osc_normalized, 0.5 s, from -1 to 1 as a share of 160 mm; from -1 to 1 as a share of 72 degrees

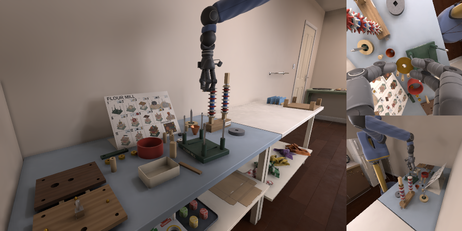R 257 -804 287, 0 1 -100, 6 100 1, 31, tips 0 -29 159, 15 25 160, -15 24 160. Base. Camera 608 9 376, -19 -95 -25, -98 20 -1

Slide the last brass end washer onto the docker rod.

[-0.318, -0.437, 0.243, -0.002, 0.001, -0.550, 0.80, 0.000, 0.000, 0.000, 0.000, 0.000, 0.000, 0.000, 0.000, 0.000, 0.000, 0.000, 0.000]
